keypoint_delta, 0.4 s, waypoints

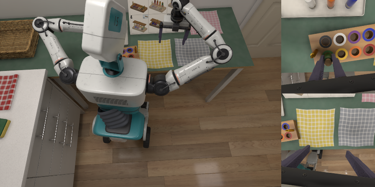R 172 785 686, 0 100 0, 99 0 -12, 128. L -238 944 685, 0 100 0, 98 0 18, 25. Base. Camera 1002, -2 92 40, 100 2 0

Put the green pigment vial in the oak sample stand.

R499500500 L500511500492499499508499501 B500500500
